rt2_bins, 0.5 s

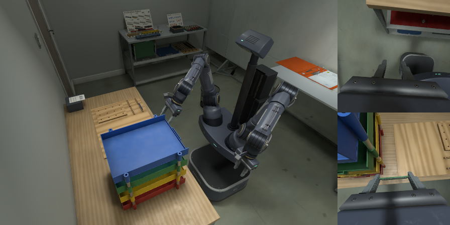R 521 -52 201, 53 -5 -85, -1 -100 5, 79. L 302 381 105, 14 0 -99, 0 -100 0, 40. Base. Camera 881 719 977, -34 -68 -65, -90 44 0

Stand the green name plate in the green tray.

0 124 225 144 126 108 129 95 128 128 128 128 128 128 163 128 128 128
